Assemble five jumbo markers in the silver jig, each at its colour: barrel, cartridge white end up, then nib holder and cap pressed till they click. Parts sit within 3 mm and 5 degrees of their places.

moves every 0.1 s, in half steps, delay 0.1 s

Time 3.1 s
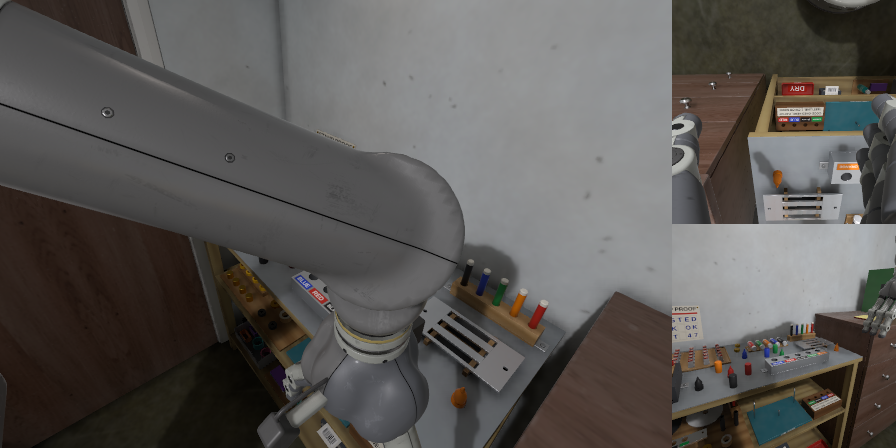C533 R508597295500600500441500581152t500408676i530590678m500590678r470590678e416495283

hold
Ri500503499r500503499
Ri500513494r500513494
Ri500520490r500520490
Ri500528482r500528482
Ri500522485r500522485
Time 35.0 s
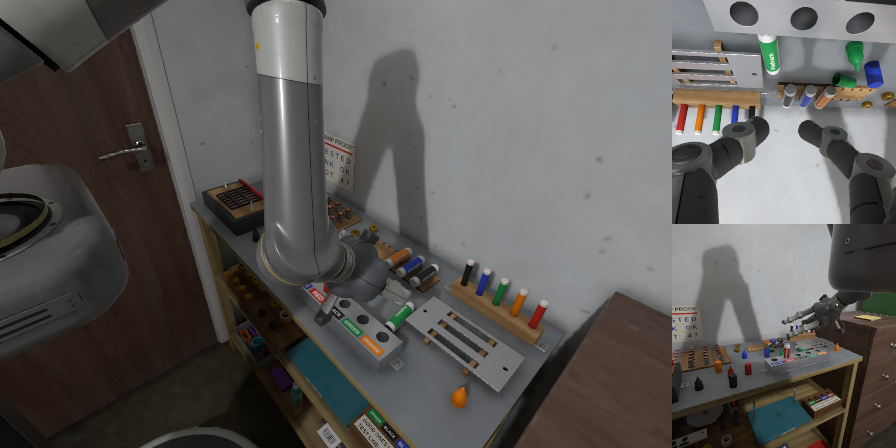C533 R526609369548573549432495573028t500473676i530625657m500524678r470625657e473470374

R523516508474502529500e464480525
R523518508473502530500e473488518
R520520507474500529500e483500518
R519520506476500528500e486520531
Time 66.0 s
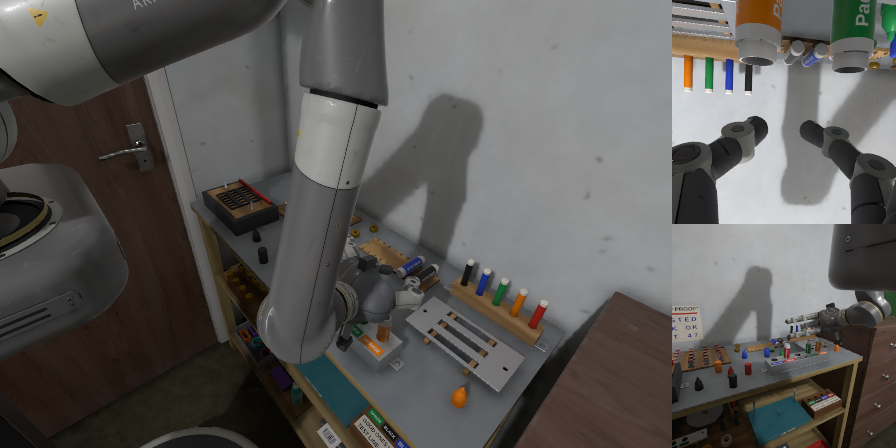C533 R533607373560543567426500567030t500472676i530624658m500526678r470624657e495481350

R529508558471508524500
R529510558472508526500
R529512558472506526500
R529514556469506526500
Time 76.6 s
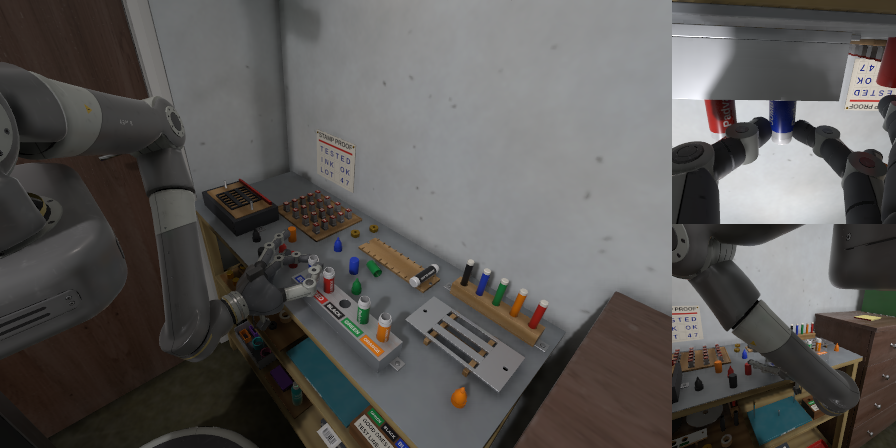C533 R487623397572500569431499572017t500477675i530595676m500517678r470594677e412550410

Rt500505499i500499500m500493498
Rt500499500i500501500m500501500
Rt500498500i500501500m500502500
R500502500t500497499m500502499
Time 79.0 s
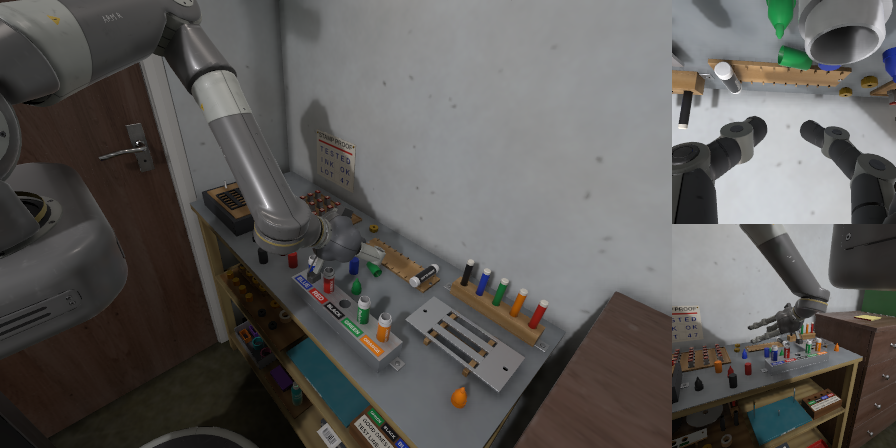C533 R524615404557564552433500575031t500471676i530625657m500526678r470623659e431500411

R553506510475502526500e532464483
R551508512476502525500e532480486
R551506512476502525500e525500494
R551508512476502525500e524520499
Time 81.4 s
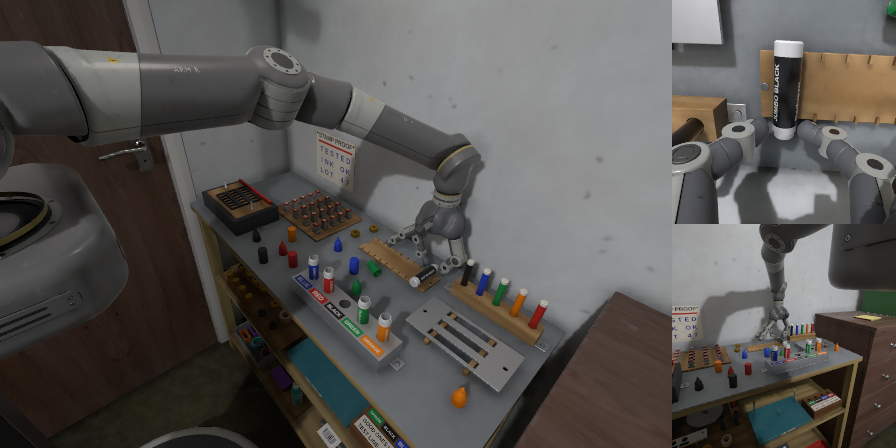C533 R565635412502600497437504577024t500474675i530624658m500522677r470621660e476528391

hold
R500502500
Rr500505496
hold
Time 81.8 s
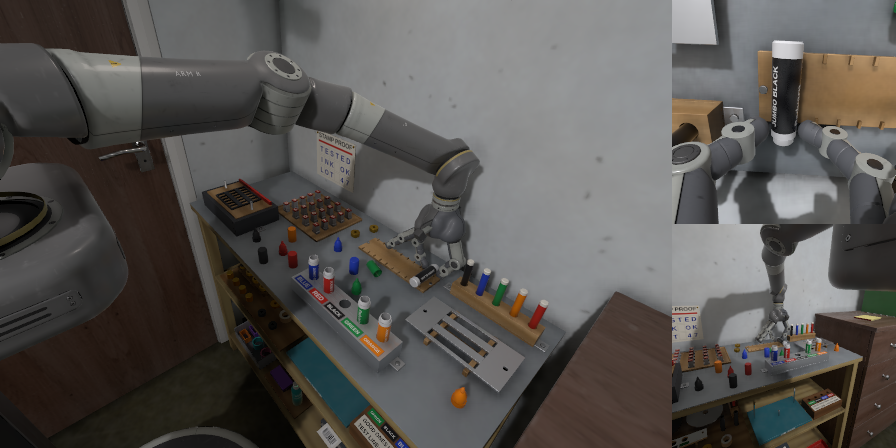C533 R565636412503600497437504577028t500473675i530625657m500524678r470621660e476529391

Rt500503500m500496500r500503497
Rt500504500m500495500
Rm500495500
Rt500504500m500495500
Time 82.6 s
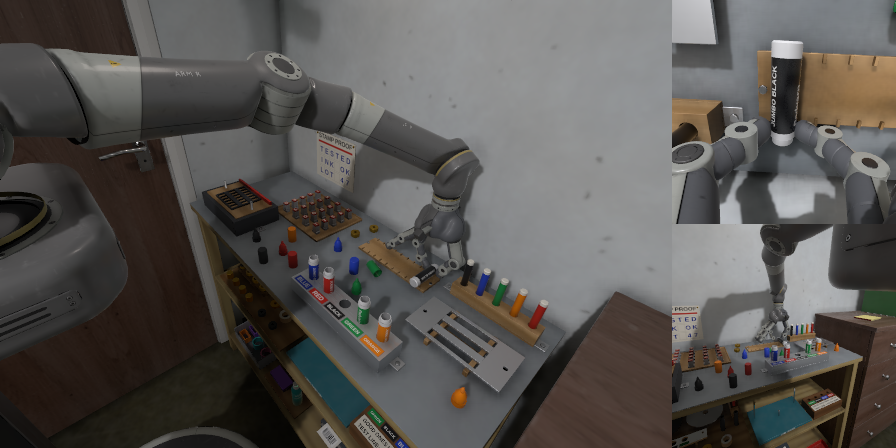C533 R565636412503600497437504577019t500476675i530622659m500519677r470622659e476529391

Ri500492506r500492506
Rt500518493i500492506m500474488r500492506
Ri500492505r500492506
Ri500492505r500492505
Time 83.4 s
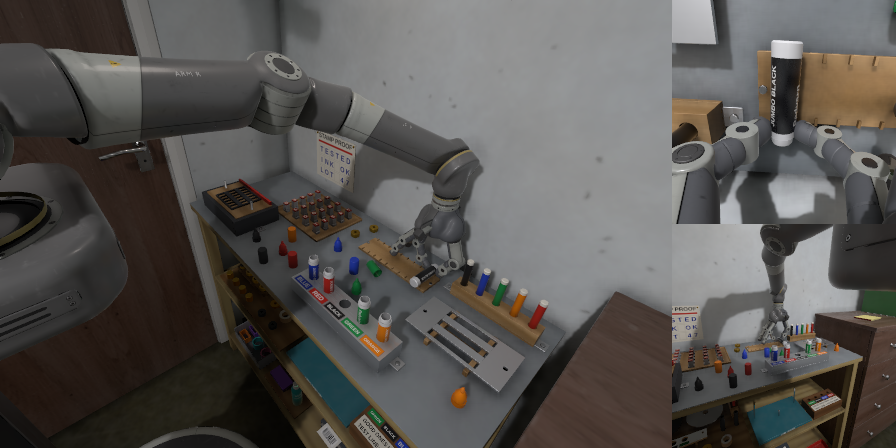C533 R565636412503600497437504577018t500477675i530609669m500518677r470610668e476529391

Ri500510492r500510492
Ri500509492r500510492
Ri500509493
hold
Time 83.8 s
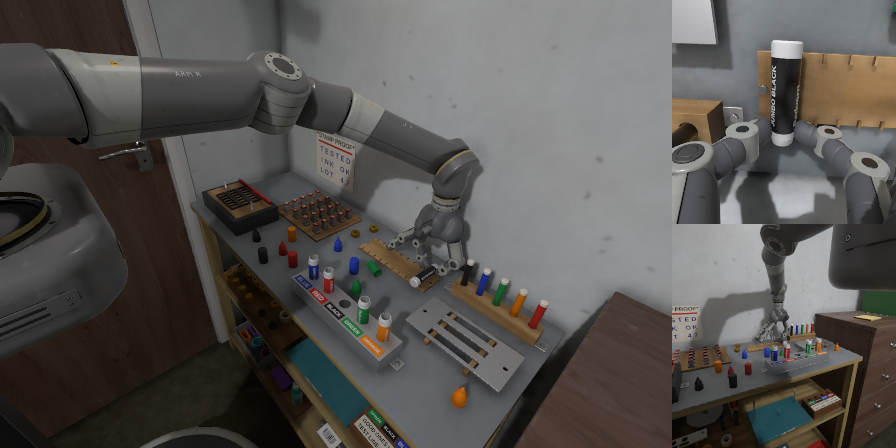C533 R565636412503600497437504577018t500477675i530624657m500518677r470625657e476529391

hold
hold
hold
R500488500
R499476498502500499500
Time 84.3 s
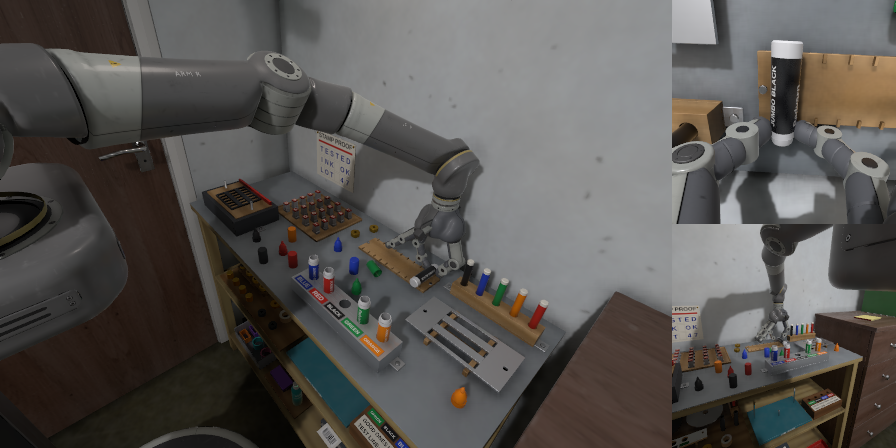C533 R565636412503600497437504577018t500477675i530625656m500518677r470626656e475528391

R491464494505500494500
R480460490510498487500
R472460486514498485500
R466462478515498484500
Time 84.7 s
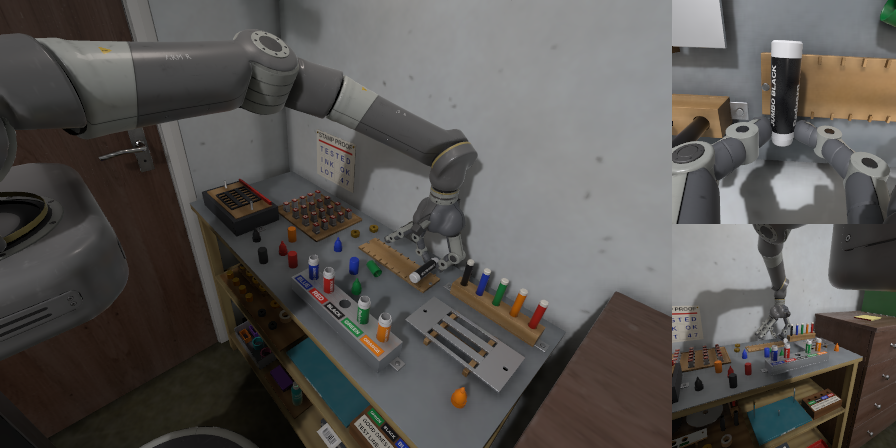C533 R564630411508600502436504577018t500477675i530625656m500518677r470626656e469520397

R462466473516498481500
R457466472519498478500e435436527
R451466472522498476500e439434519
R450468467522498476500e450440510
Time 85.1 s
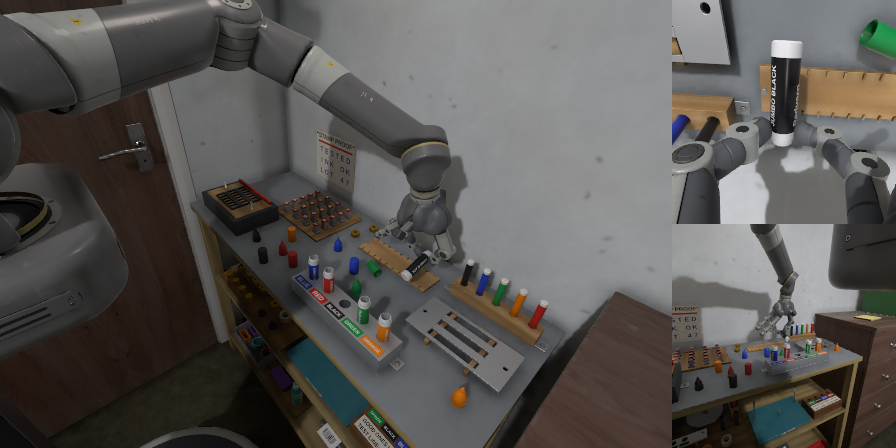C533 R556621407523596516436502577018t500477675i530625656m500518677r470626656e455505404

R452470466522498476500e462450503
R453474468524498475500e476448495
R453476470524498475500e490448487
R453476470524498475500e498462487
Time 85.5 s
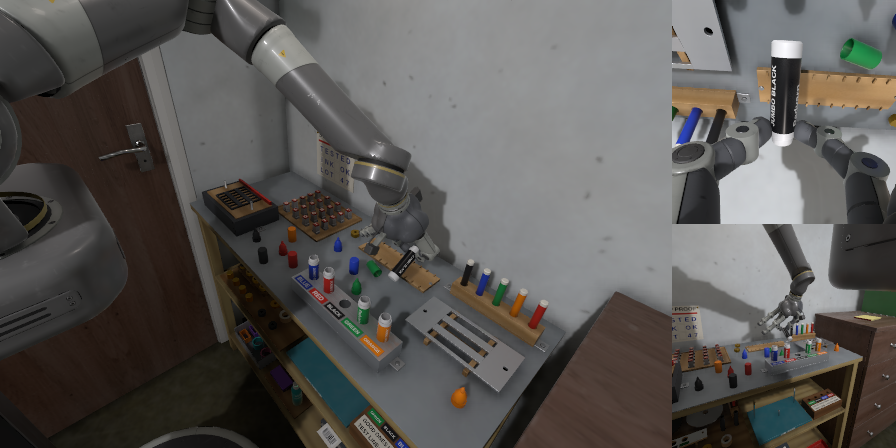C533 R545614400540586533435501576018t500477675i530625656m500518677r470626656e446492405

R453476470522498473500e500486493
R454476469524496472500e506504501
R453478470527496472500e520516497
R452482469527496472500
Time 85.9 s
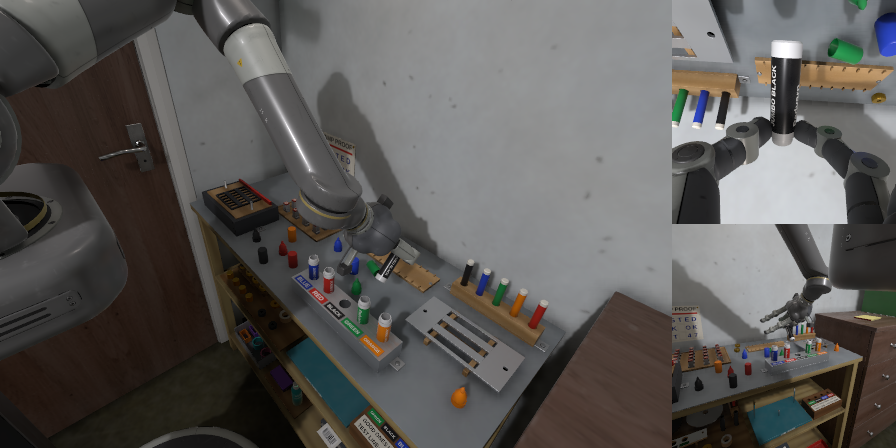C533 R533608393557566549434500575018t500477675i530625656m500518677r470626656e447488403

R452484469525496474500e565518476
R453486470524496475500e595514453
R457492472522496476500e605526446
R461494474523496478500e602542446
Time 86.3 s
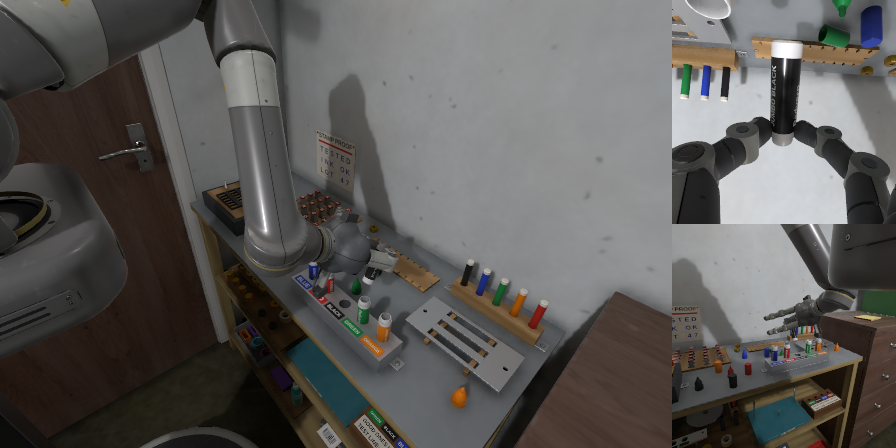C533 R522604386567544560433501574018t500477675i530625656m500518677r470626656e463491396

R460498477520496480500
R464502482517496482500
R470506483516496485500
R471508482515496486500
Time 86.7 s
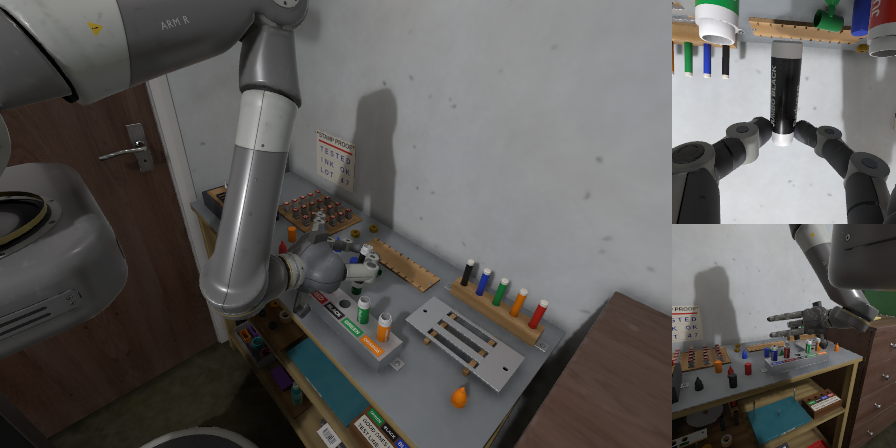C533 R514603381571527565432501574018t500477675i530625656m500518677r470626656e483501382

R472512483515496486500
R476518488514496489500e593558360
R483522490513496490500e577558357
R486522491512496489500e560562360
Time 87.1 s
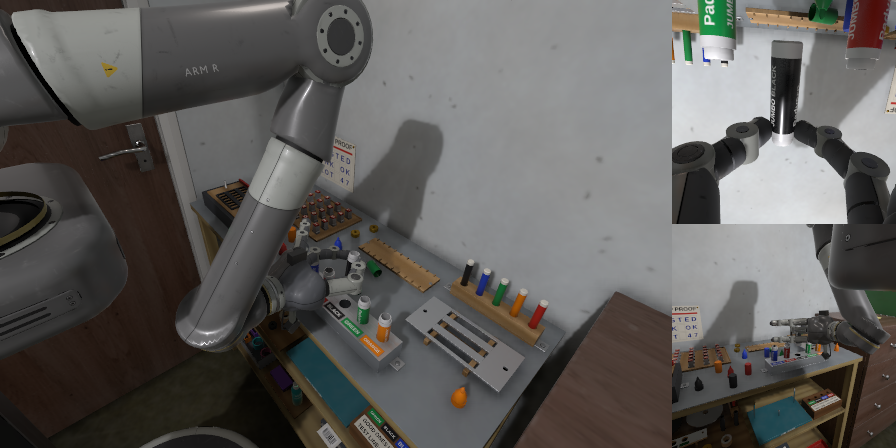C533 R508605378573514567432501573018t500477675i530625656m500518677r470626656e502512354

R486522491510496490500e540566377
R490524493511496492500e521566404
R494528495513496490500e511564432
R496522498e502548456
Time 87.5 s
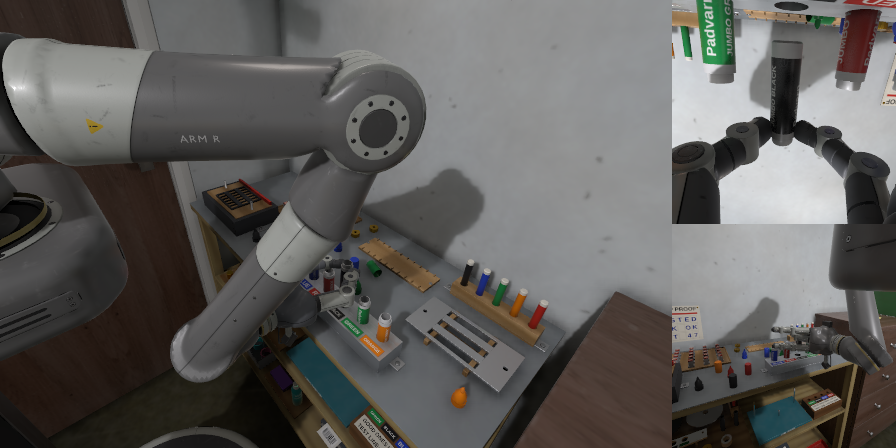C533 R505609376573505568432501573018t500477675i530625656m500518677r470626656e508523335

R500510500503498498500e500520483
R500502500e500502500
Re499500506
hold
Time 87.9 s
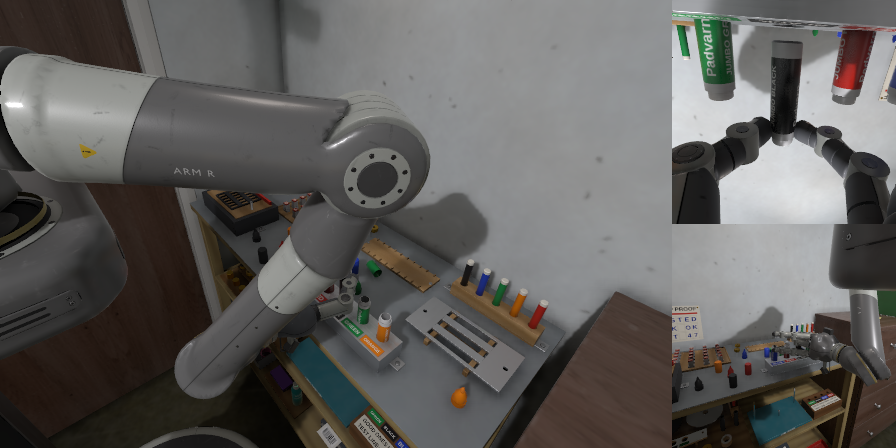C533 R505612376572500569431500572018t500477675i530625656m500518677r470626656e508529330

hold
R502506499
R504512499
R503512500e500510493
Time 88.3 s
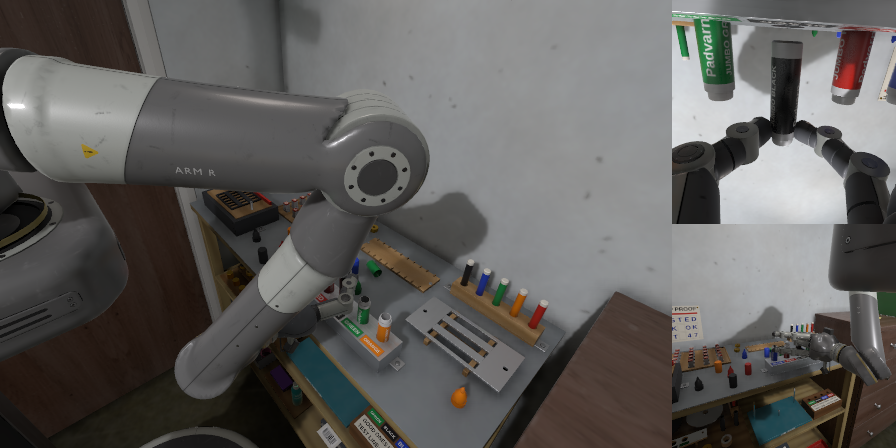C533 R505613376572500569431500572018t500477675i530625656m500518677r470626656e508530330

R500512500e500510487
R499510498e500510490
R500510500e498512494
hold
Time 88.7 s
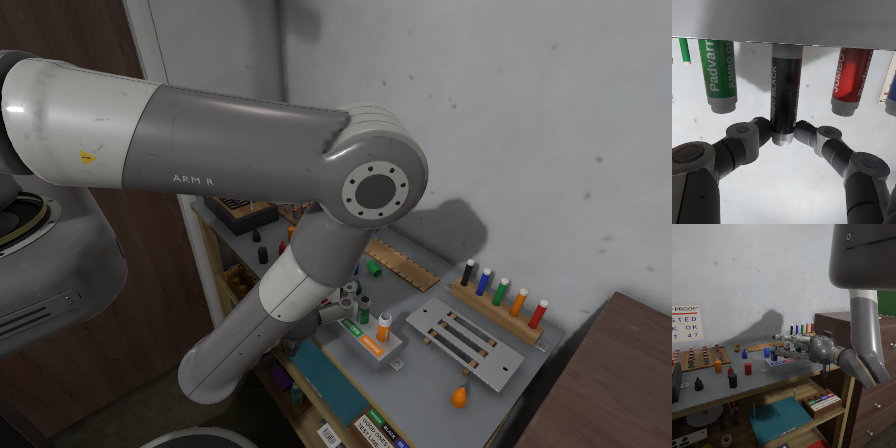C533 R505615376572500569431500572018t500477675i530625656m500518677r470626656e508532328

hold
hold
R500508500
R500518500
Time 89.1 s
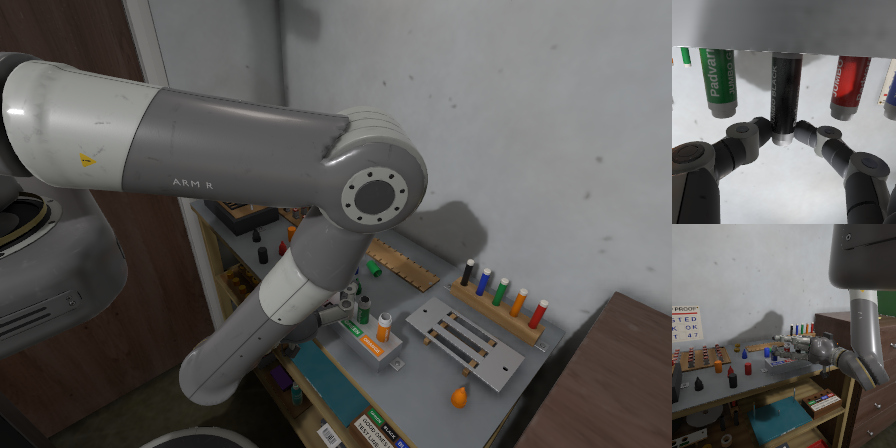C533 R506616376572500569431500572018t500477675i530625656m500518677r470626656e508533328

R500524500e498524487
R500526500e497526480
R499524498e496524485
R500520500e498514491
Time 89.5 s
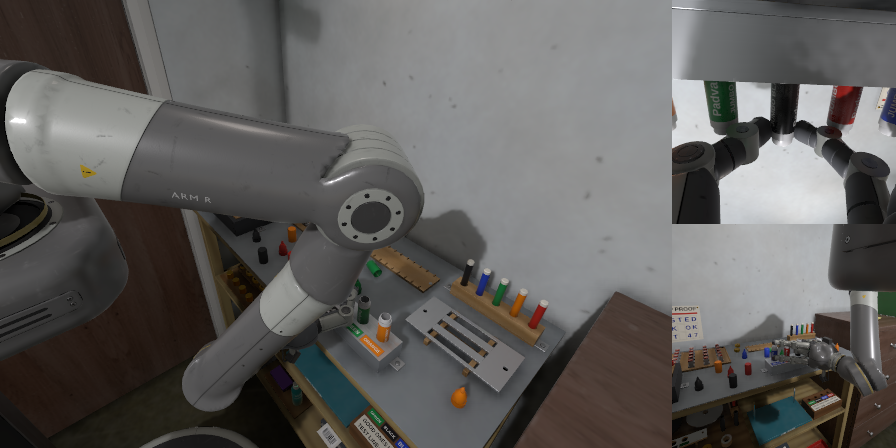C533 R506622376572499569431500572018t500477675i530625656m500518677r470626656e507539325

Re499506498
R500502500
hold
hold
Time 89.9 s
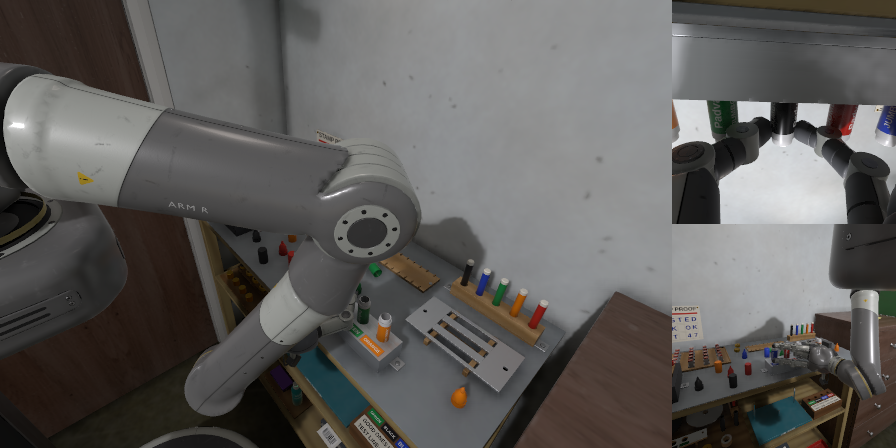C533 R505623376572500569431501572019t500477675i530625656m500519677r470626656e507540324

Rt500509497m500486495
Rt500501500i500501500m500499500
Rt500498500m500501500
Rt500497500m500502500
Rt500497500m500502500
hold
R500500500
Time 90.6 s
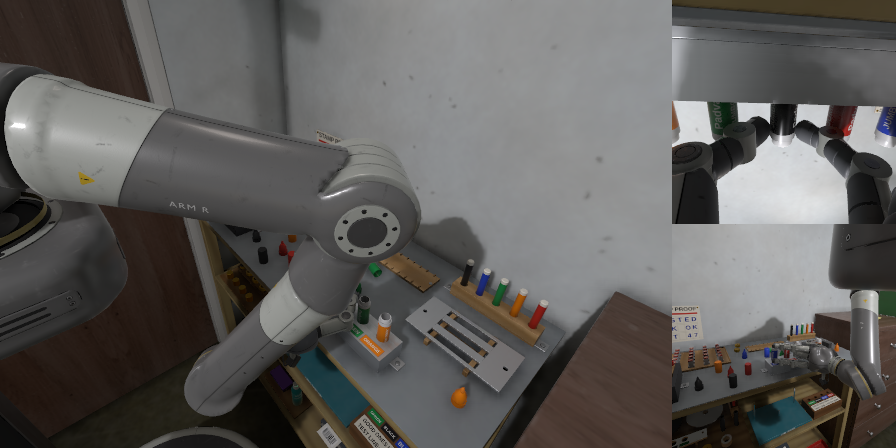C533 R505624376572500569431500572024t500474675i530626656m500521678r470626656e507540324

Ri500499501m500503500r500499500
Rt500499500m500504500r500499501
hold
R500490500
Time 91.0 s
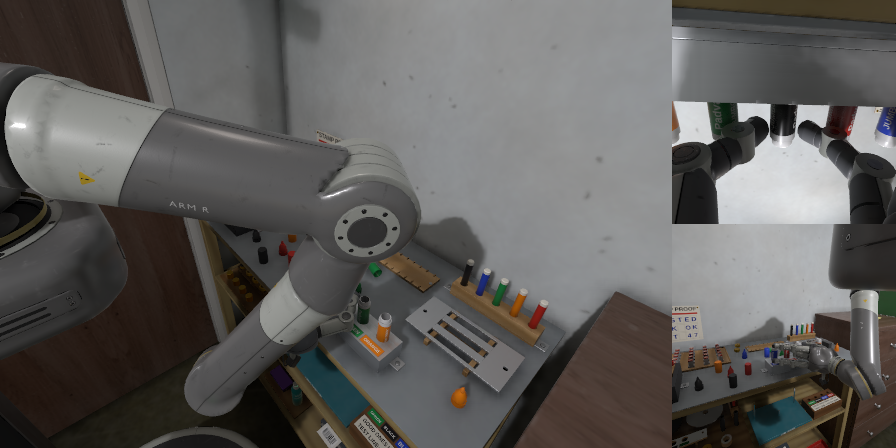C533 R505624376572500569431500572029t500473676i530625657m500525678r470626656e507540324

R500472500e504480485
R503454500494498502500e509446488
R506440498485492506500e511398514
R514440499478488511500
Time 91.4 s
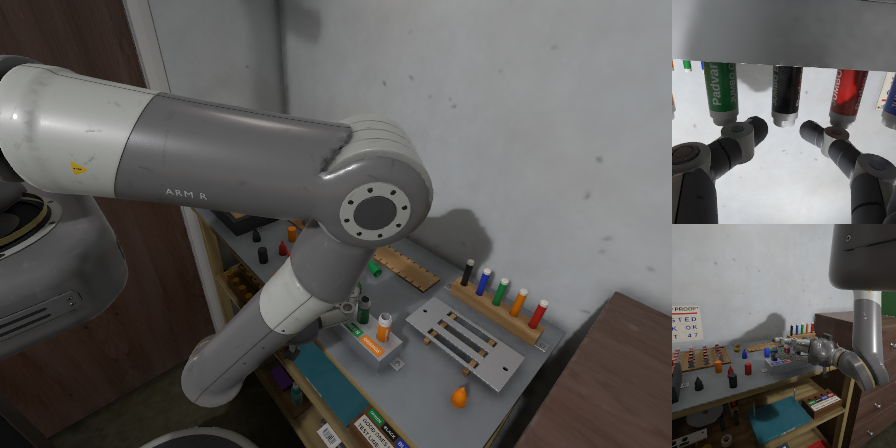C533 R506615375570506571429503570030t500472676i530625657m500526678r470625657e509526324

R524448502474488512500
R531454502474488512500
R543460500472488513500
R550466500470488513500
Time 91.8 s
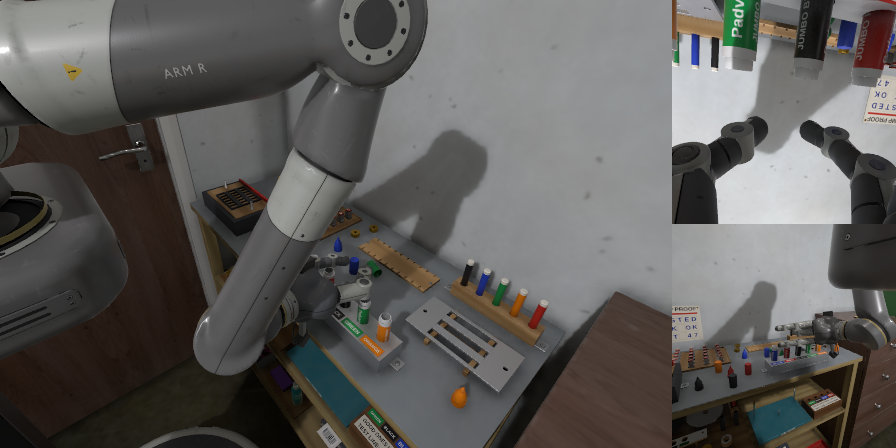C533 R513605375561527574421509561030t500472676i530625657m500526678r470625657e502495347

R554474502468486514500
R557480502466486515500
R557484502468488514500
R557488502468488514500
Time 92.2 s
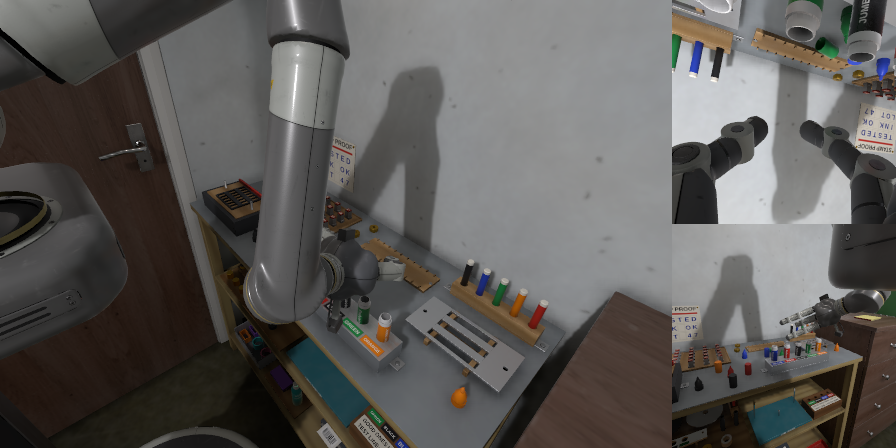C533 R524600376548550572414513549030t500472676i530625657m500526678r470625657e484476367

R557492502466488515500
R557494502465488514500
R555496504465488514500e450494547
R555498504466486515500e462506543
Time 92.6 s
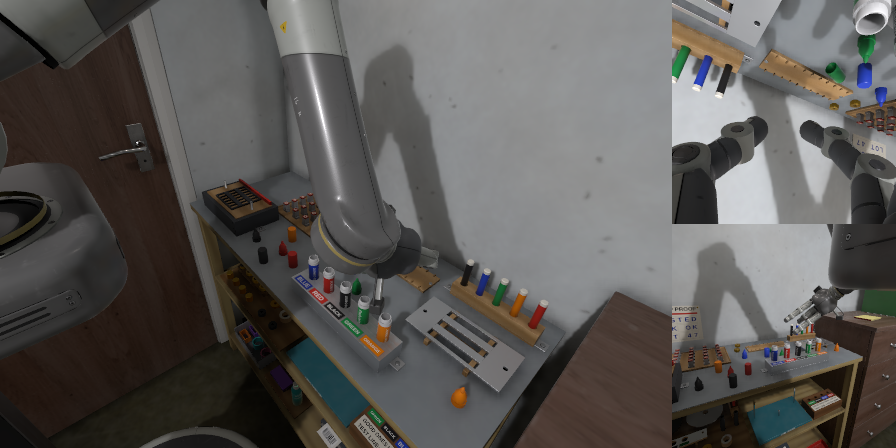C533 R536599376535572560408514536030t500472676i530625657m500526678r470625657e471471377

R555500504468486514500
R555502504468488514500
R555504504465488514500
R556506505465486514500
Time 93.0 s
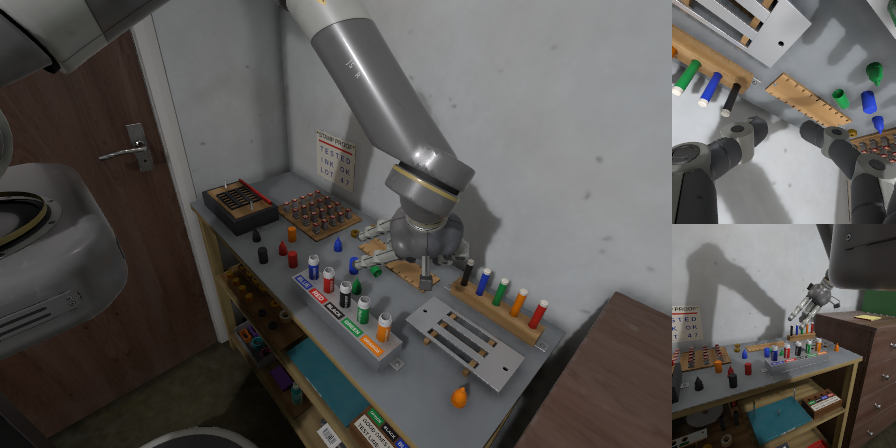C533 R548600376520588543403511522030t500472676i530625657m500526678r470625657e469476383

R556508505468486514500
R557510502468486514500
R558512504468486514500
R559514505470488513500
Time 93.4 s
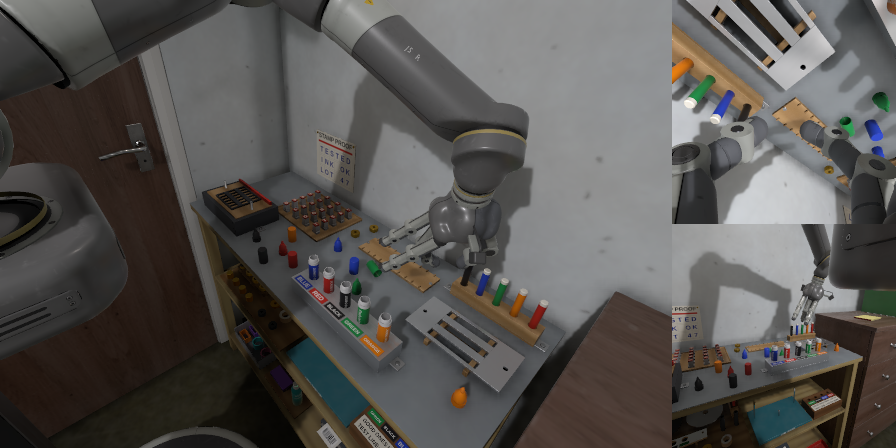C533 R561602377506597522400504509030t500472676i530625657m500526678r470625657e474488386

R558516504471488512500
R551514502474490509500
R538512501480492507500
R525510504488494504500
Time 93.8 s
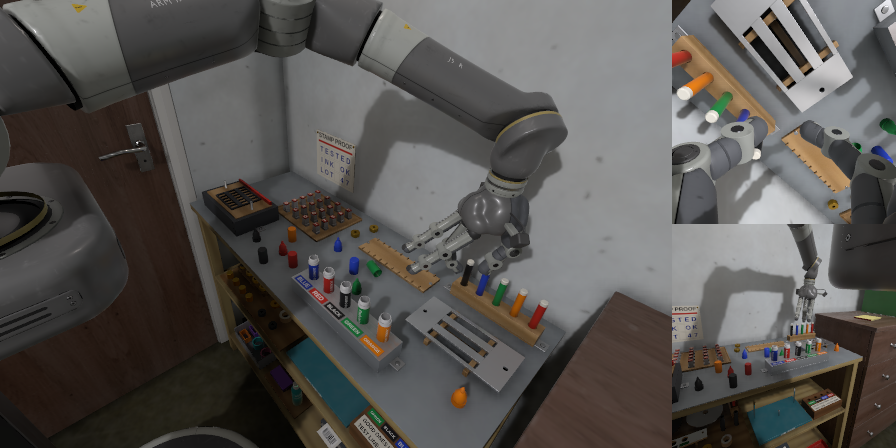C533 R572605377496600502400496501030t500472676i530625657m500526678r470625657e482501383

R511506502
R501502502
hold
R501500502500500500500
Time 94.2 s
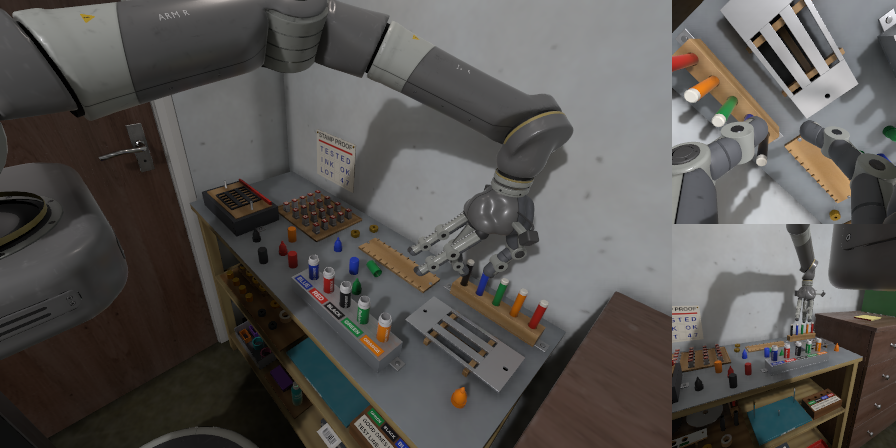C533 R573606377496600500400496500030t500472676i530625657m500526678r470625657e483504382

hold
R500500500
B502500500
B511500500
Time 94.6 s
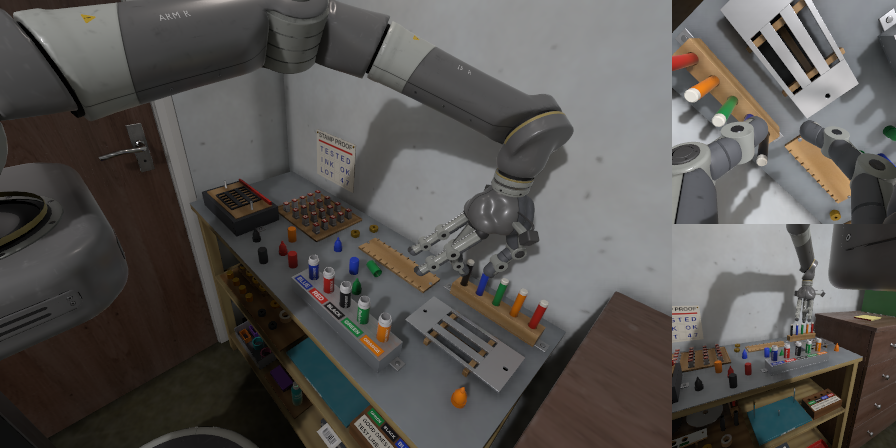C533 R573606377496600500400496500030t500472676i530625657m500526678r470625657e484504382

B525500500
B536500501
B536500501
B527500501
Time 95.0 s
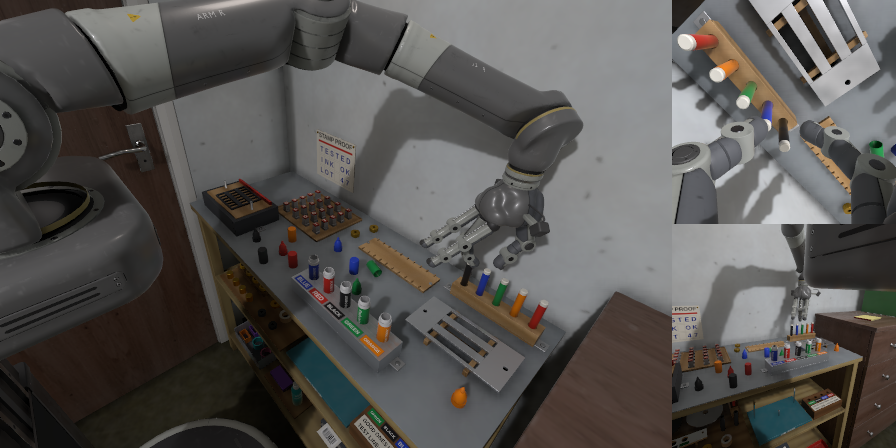C533 R584607386495600500400495500030t500472676i530625657m500526678r470625657e494504391

hold
hold
hold
hold
